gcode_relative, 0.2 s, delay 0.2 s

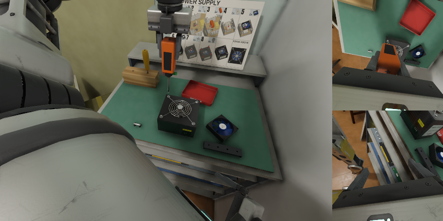R 231 -13 29, 16 76 -63, 86 21 47, 110. L 400 333 290, 0 0 -100, 49 -87 0, 42. Base. Head 44 51. Camera 95 53 506, 45 44 -78, 69 -72 0

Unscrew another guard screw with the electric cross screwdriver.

T2 G91 G1 X-0.3 Y-1.8 Z-11.0 A0.0 B0.0 C0.0 S32.0
